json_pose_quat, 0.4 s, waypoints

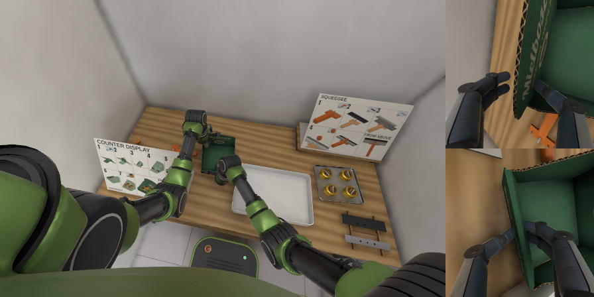R 493 128 27, 48 32 -81, 86 0 51, 13, tips 0 -15 144, 12 13 145, -12 17 145. L 652 208 126, 59 -4 -80, -80 -16 -58, 39, tips 0 32 146, 12 -24 146, -12 -24 146. Base. Head 12 58. Camera 101 15 922, 52 11 -85, 21 -98 0
{"right": {"position": [0.493, 0.128, 0.027], "rotation": [0.075, 0.644, 0.702, 0.295], "gripper": 0.013, "thumb": [0.000, -0.015, 0.144], "index": [0.012, 0.013, 0.145], "middle": [-0.012, 0.017, 0.145]}, "left": {"position": [0.652, 0.208, 0.126], "rotation": [0.187, -0.718, 0.622, -0.251], "gripper": 0.039, "thumb": [0.000, 0.032, 0.146], "index": [0.012, -0.024, 0.146], "middle": [-0.012, -0.024, 0.146]}, "base": [0.000, 0.000, 0.000], "head": [0.207, 1.011]}

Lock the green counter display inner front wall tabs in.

{"right": {"position": [0.493, 0.127, 0.025], "rotation": [0.076, 0.644, 0.701, 0.295], "gripper": 0.000, "thumb": [0.000, -0.001, 0.138], "index": [0.012, -0.006, 0.135], "middle": [-0.012, -0.002, 0.137]}, "left": {"position": [0.655, 0.209, 0.137], "rotation": [0.193, -0.715, 0.621, -0.256], "gripper": 0.009, "thumb": [0.000, 0.013, 0.141], "index": [0.012, -0.009, 0.143], "middle": [-0.012, -0.009, 0.143]}, "base": [0.000, 0.000, -0.001]}
